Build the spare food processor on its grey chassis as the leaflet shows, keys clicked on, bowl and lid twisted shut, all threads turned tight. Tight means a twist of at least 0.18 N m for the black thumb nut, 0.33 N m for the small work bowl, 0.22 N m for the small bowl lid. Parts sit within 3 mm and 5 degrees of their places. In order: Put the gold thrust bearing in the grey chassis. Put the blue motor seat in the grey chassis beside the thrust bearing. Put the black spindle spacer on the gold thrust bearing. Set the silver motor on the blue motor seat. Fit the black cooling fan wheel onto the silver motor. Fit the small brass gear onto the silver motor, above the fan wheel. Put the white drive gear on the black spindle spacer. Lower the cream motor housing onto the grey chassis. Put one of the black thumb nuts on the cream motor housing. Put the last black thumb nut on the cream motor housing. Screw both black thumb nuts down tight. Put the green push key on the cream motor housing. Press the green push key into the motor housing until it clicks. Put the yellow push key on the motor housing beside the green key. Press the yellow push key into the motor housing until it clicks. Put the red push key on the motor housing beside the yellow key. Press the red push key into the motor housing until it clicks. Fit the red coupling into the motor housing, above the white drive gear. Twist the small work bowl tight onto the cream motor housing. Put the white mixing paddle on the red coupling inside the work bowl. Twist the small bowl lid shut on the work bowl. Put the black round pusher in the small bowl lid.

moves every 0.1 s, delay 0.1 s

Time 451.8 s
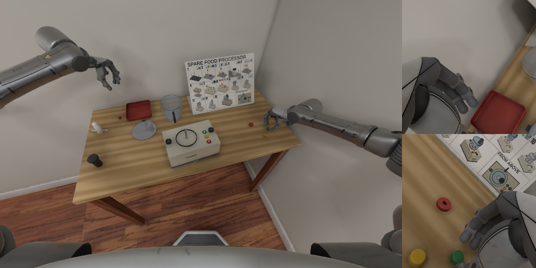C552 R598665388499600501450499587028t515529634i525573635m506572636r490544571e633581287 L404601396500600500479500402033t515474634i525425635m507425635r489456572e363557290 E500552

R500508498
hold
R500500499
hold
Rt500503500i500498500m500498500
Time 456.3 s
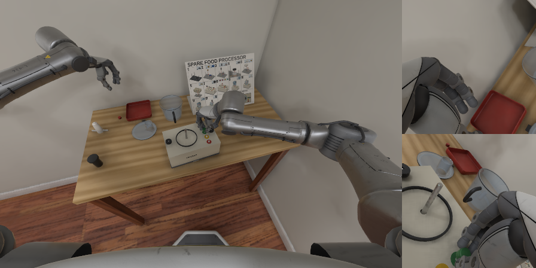C552 R506637362499600501428499570011t516535635i526563636m507563636r489545562e606590307 L404601397500600500479500402033t515474634i525425635m507425635r489456572e363557290 E500552

Rt500510497
Rt500510497
R501499499t500510497
Rt500510497
Rt500510497
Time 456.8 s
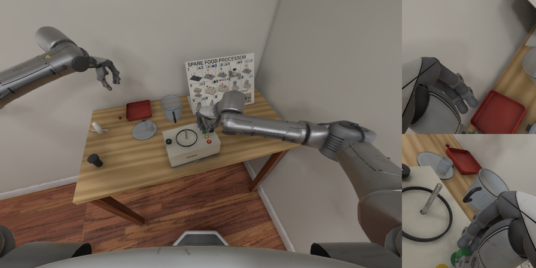C552 R506637363499600501428499570011t516536635i526563636m507563636r489545562e606590307 L404601397500600500479500402033t515474634i525425635m507425635r489456572e363557290 E500552

R501499499t500510498
R502499499t500510498
Rt500510498
Rt500510497
Rt500510497
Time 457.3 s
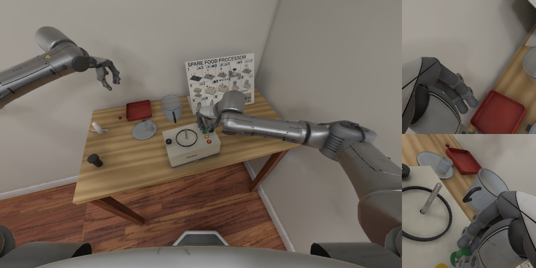C552 R506637363499600501428499570011t516535635i526563636m507563636r489545562e606590307 L404601397500600500479500402033t515474634i525425635m507425635r489456572e363557290 E500552

Rt500510497
R501500499t500510497
R501502498t500510497
R501504498t500510497
R501504499t500510498
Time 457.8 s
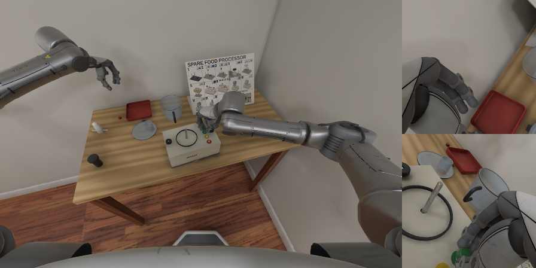C552 R506639362499600501428499570011t516536635i526563636m507563636r489545562e606591307 L404601397500600500479500402033t515474634i525425635m507425635r489456572e363557290 E500552

R501504499t500510498
R501504499t500510498
R501503499t500510497
Rt500510497
Rt500510497
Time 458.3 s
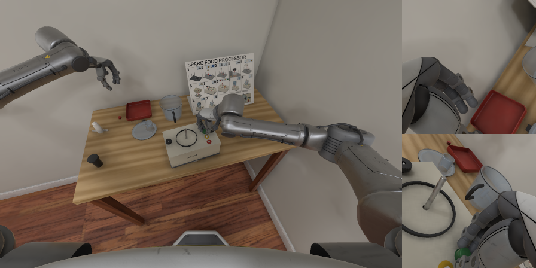C552 R506641362499600501428499570011t516536635i526563636m507563636r489545562e606592306 L404601397500600500479500402033t515474634i525425635m507425635r489456572e363557290 E500552

Rt500510497
Rt500510497
Rt500505499i500498499m500497499
Rt500500501i500499500m500499500
Rt500499500i500501500m500501500
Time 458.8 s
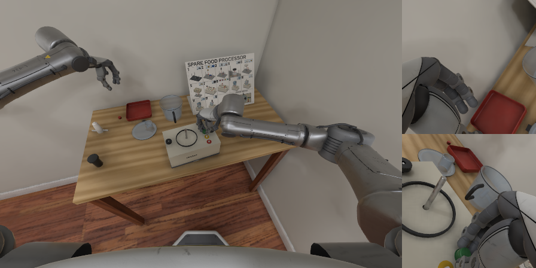C552 R506641362499600501428499570012t516534636i526563636m507563636r489545562e606592306 L404601397500600500479500402033t515474634i525425635m507425635r489456572e363557290 E500552

hold
Rt500500499i500502500m500501500
Rt500499500m500502500
Rt499495500i500505500m500506500
Rt499495499i500506500m500508499r500499504
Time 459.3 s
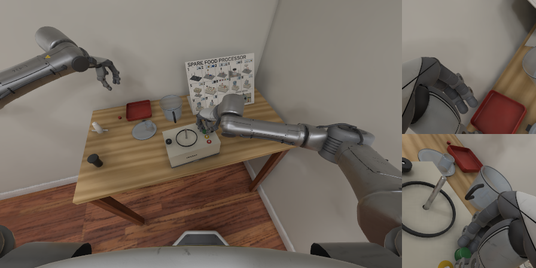C552 R506641362499600501428499570018t515532635i526566636m507567636r489545562e606592306 L404601397500600500479500402033t515474634i525425635m507425635r489456572e363557290 E500552

Rt500497499m500505499r500499506
Rt500500499r501498507
Rm500499500r500499505
hold
R501498499r500500502
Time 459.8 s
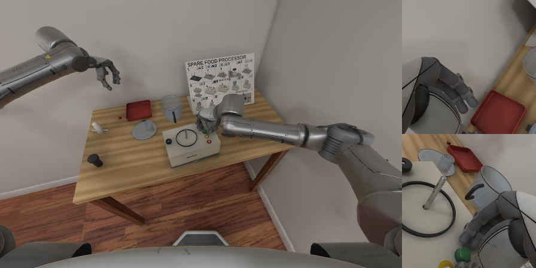C552 R506641362499600501428499570025t515530634i526571636m507571635r489543570e606592306 L404601397500600500479500402033t515474634i525425635m507425635r489456572e363557290 E500552

hold
R501497499
R501495499
R501495499
hold
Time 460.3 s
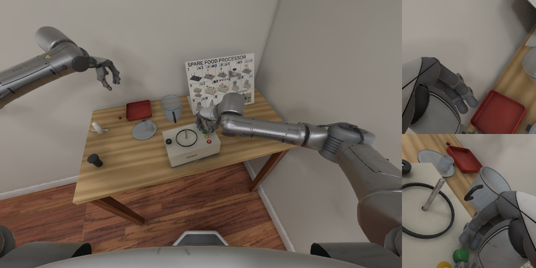C552 R506639363499600501428499570025t515530634i526571636m507571635r489543571e606591307 L404601397500600500479500402033t515474634i525425635m507425635r489456572e363557290 E500552

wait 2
Rt501503500i500495500m500496500
Rt501505500i500494500m500495500
Ri500493500m500495500
Rt501504501i500493500m500495500
Rt501504501i500493500m500495500
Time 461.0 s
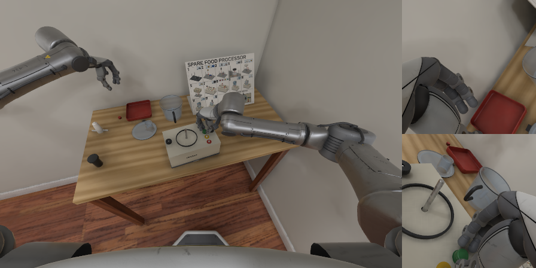C552 R506639363499600501428499570014t516535634i526564636m507566635r489543571e606591307 L404601397500600500479500402033t515474634i525425635m507425635r489456572e363557290 E500552

Rt501504500i500493499m500495500
Rt500502499i499498499m500494499
Rt501503499i499497499m500499499
Rt501510498i499495499m500496498r500500499
Rt501510498r500500497
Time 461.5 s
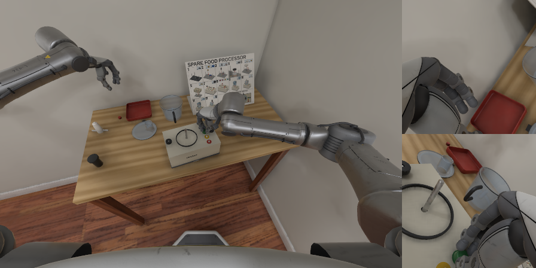C552 R506639363499600501428499570007t516537635i526559636m507561636r489543571e606591307 L404601397500600500479500402033t515474634i525425635m507425635r489456572e363557290 E500552

hold
Rt501508497r500500497
R501501498t501508497r500501498
R501502498t500506498
R501504498
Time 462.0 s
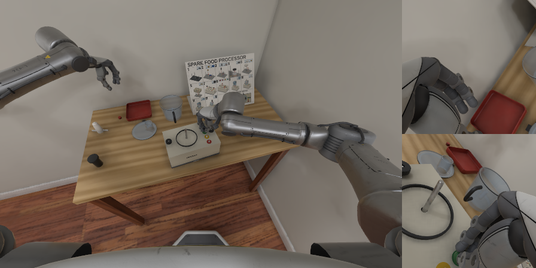C552 R506639363499600501428499570000t517543633i526557636m507561636r489544567e606591307 L404601397500600500479500402033t515474634i525425635m507425635r489456572e364557290 E500552

R501505498t500506498i498496498r500500499
R501506498t500507498m499495497r500500498
R501507498t500508498i499495498m499494497
R501508499t500509497i499495498r500501498
Rt501510497i499494498m500493497
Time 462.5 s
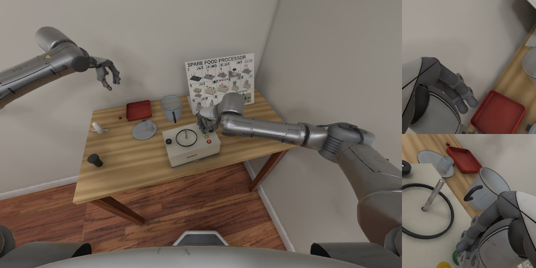C552 R506639363499600501428498570000t517543633i526556635m506562636r489544565e605592307 L404601397500600500479500402033t515474634i525425635m507425635r489456572e363557290 E500552

Rt501511496m500492496r500501498
Rt501512495i498494497
Rt501513495i498493497r500500498 L501499500
R501507498t501511496i498495498m499493496r500500499
R501506498t500503499i500502500m500499498r500499503
R501505498t498492501i501511501m500506500r500498507
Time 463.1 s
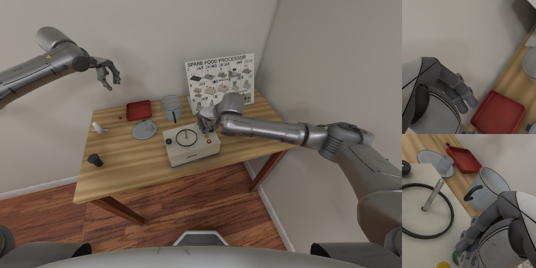C552 R506639363499600501428499570000t517543633i525556635m506561635r489545562e605592307 L404601397500600500479500402033t515474634i525425635m507425635r489456572e364557291 E500552

Rt498489501i501513501m500508500r500498507
Rt498486502i500514501m500508501r500499506
R501505498t497485503i499506500r500500503
Rt497484503m500501500
Rt497484503i500499500
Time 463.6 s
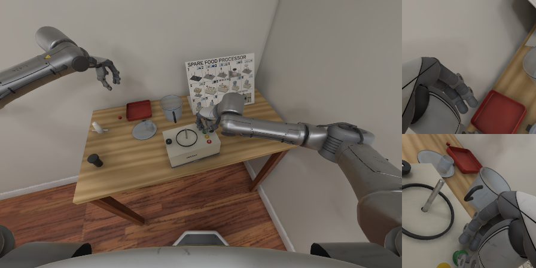C552 R506640363499600501428499570015t517539632i525571636m507570635r489543571e606592307 L404601397500600500479500402033t515474634i525425635m507425635r489456572e364557290 E500552

hold
Rt500502500
Rt501506500
Rt501508500i500495500m500497500
Rt501507500i500494500m500495500
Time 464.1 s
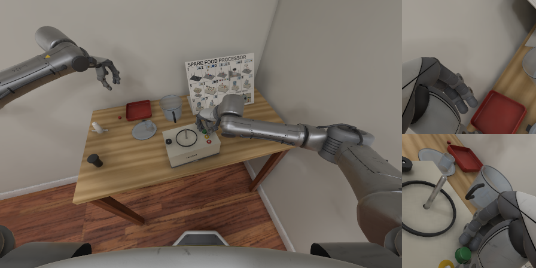C552 R506641362499600501428499570024t515529635i526570636m507570635r489543571e606592306 L404600397500600500479500402033t515474634i525425635m507425635r489456572e363557290 E500552

Rt501507499i500493499m500495500
Rt501507500i500493500m500495500
Rt501503500i500494500m500495500
Rt500503499i499499499m500499499
Rt501505497i499499498m500499498r500500497
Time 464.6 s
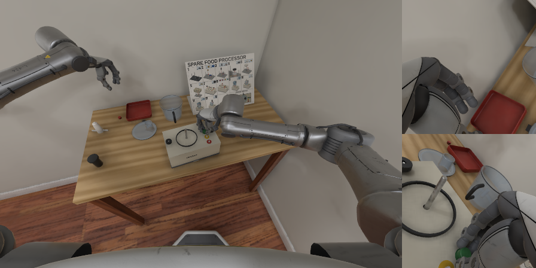C552 R506641362499600501428499570012t516535635i526562637m507564636r489543571e606592306 L404600397500600500479500402033t515474634i525425635m507425635r489456572e363557290 E500552

Rt501506498
Rt500505498r500500497
R501497499t500504499r500501497
R501496499
R501495499
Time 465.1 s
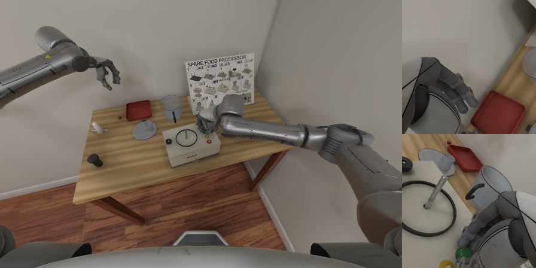C552 R506641362499600501428499570012t516536634i526563635m507565635r489544567e606592306 L404600397500600500479500402033t515474634i525425635m507425635r489456572e363557290 E500552

hold
Rr500500499
R501499499t500502500
Rt499501500
Rt499501500
hold
Rt500500499i500501500
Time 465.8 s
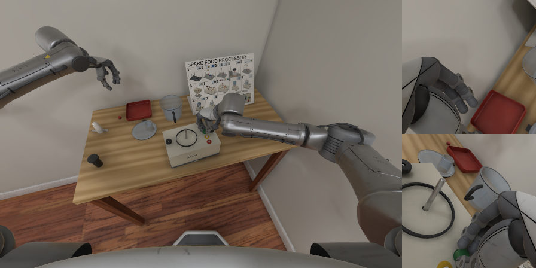C552 R506640362499600501428499570011t516537634i526563635m507564634r489544565e606592306 L404601397500600500479500402033t515474634i525425635m507425635r489456572e363557290 E500552

Rt500499500m500501500
hold
Rt500499500i500502500m500502500
Rt500498500i500502500m500502500
Rt499495500i500506500m500505500
Rt499495500i500507500m500505500r500499503
Rm500504501r500499504
Rt500498500m500503501r500499505
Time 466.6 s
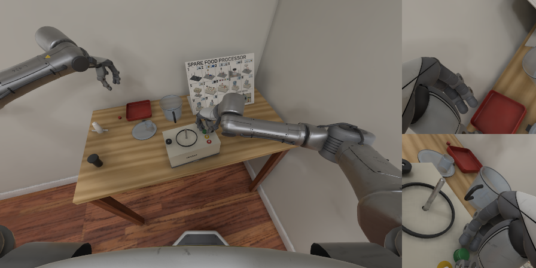C552 R506640362499600501428499570022t515531634i526570635m507570634r489543568e606592306 L404601397500600500479500402033t515474634i525425635m507425635r489456572e363557290 E500552

R501495499i500501501r500500503
R501487499t500499501
R501481499
R501480499
R501485499
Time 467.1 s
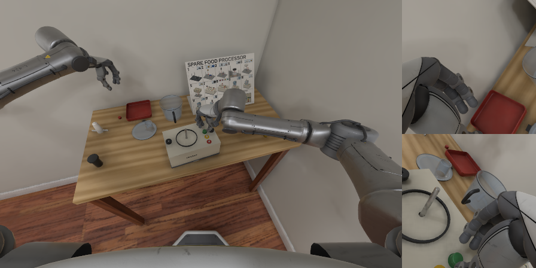C552 R506633362499600501428499570025t515530635i526571636m507572635r489543571e606588308 L404601397500600500479500402033t515474634i525425635m507425635r489456572e363557290 E500552

hold
hold
hold
R512492500t500499500i500501500m500501501
R524486502500499500500m500501501
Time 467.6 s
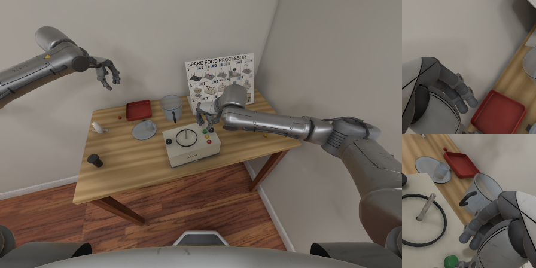C552 R508631363499600501428499570025t515530635i526571636m507572635r489543571e608586308 L404601396500600500479500402033t515474634i525425635m507425635r489456572e364557290 E500552

R536491504500498500500m500501500
R545501506500498500500t500499500e531484485
R550508506500498500500
R550510507500498500500
R549512507500498500500
